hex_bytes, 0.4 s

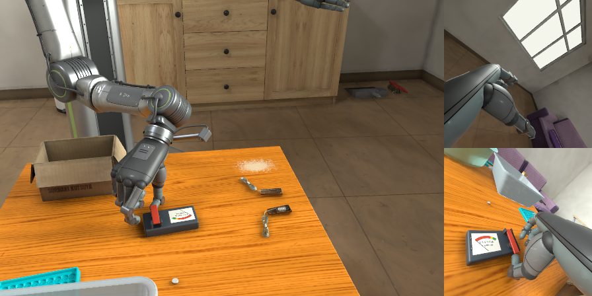R -166 533 666, -9 98 -19, -41 -21 -89, 27, tips 20 25 128, 20 87 130, 7 52 89, -12 48 79, -25 46 71. L 345 191 1382, 17 6 -98, -98 -8 -18, 114, tips 18 13 147, 25 -124 148, 5 -124 149, -15 -125 145, -33 -123 122. Camera 546, 0 48 88, 100 1 0

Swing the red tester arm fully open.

8738C36D27FF7FC80CC46800800800800800800800800800800800800800800800800800800800800800000800800800800800800800800800800800800800800800
